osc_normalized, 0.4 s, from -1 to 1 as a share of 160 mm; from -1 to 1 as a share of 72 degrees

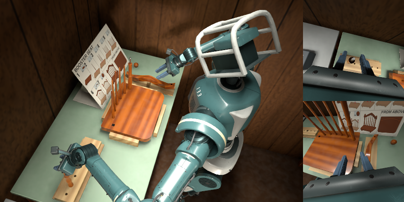R 404 -238 181, 63 40 -67, 53 -85 0, 40. L 508 466 266, 64 11 -76, 17 -98 1, 40. Base. Camera 35 763 1302, 22 -57 -79, -89 -44 7

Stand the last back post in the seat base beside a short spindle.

[0.000, 0.000, 0.000, 0.000, 0.000, 0.000, 0.28, 0.000, -0.004, -0.246, 0.000, 0.000, 0.000, 0.27, 0.000, 0.000, 0.000]
